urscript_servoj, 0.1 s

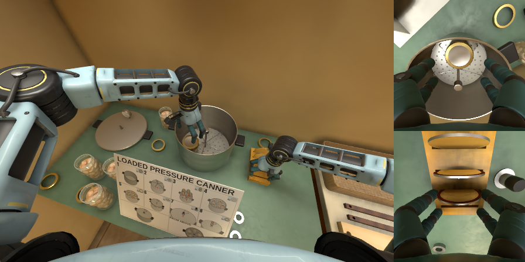R joints 58 69 -94 113 -116 64 -23, 368 -292 45, 0 0 -100, -28 -96 0, 65, tips 19 -41 131, 19 41 131, -19 39 131, -19 -39 131. L joints 97 19 -104 89 -83 79 107, 472 27 229, 0 1 -100, 79 61 0, 77, tips 19 47 131, 19 -47 131, -19 -46 131, -19 47 131. Torso joints 752. Base. Head 0 53. Camera 128 -1 683, 60 0 -80, 0 -100 0
servoj([1.0145, 1.2011, -1.6487, 1.9670, -2.0225, 1.1152, -0.4041]) # right
rq_move(106) # right
set_thumb([0.019, -0.041, 0.131]) # right
set_index([0.019, 0.041, 0.131]) # right
set_middle([-0.019, 0.039, 0.131]) # right
set_ring([-0.019, -0.039, 0.131]) # right
servoj([1.6924, 0.3230, -1.8067, 1.5618, -1.4569, 1.3787, 1.8725]) # left
rq_move(78) # left
set_thumb([0.019, 0.047, 0.131]) # left
set_index([0.019, -0.047, 0.131]) # left
set_middle([-0.019, -0.046, 0.131]) # left
set_ring([-0.019, 0.047, 0.131]) # left
set_torso([0.752])
set_base([0.000, 0.000, 0.0000])
set_head([0.0008, 0.9243])

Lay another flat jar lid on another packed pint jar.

rq_move(99) # right
set_thumb([0.019, -0.043, 0.131]) # right
set_index([0.019, 0.044, 0.131]) # right
set_middle([-0.019, 0.041, 0.131]) # right
set_ring([-0.019, -0.041, 0.131]) # right
rq_move(77) # left
set_middle([-0.019, -0.047, 0.131]) # left
set_base([0.000, 0.000, -0.0001])
set_head([-0.0010, 0.9243])
